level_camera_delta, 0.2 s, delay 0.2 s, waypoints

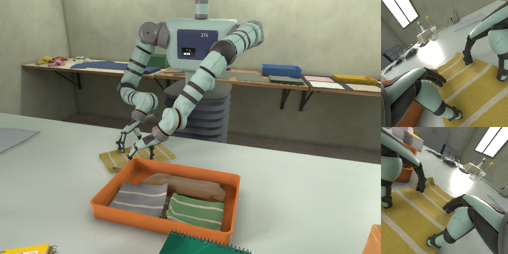R -219 451 893, 14 96 -25, -80 -4 -60, 66, tips 13 0 105, 17 78 106, 3 79 105. L -166 452 811, -17 96 24, 87 3 49, 66, tips 12 0 105, 18 -78 105, 3 -78 106. Base. Camera 470, 1 37 93, 100 -3 0

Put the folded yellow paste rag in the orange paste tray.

R500502500499499499501t500500500i500500500m500501500 L500502500500500500501i500500500m500500500 B500500500
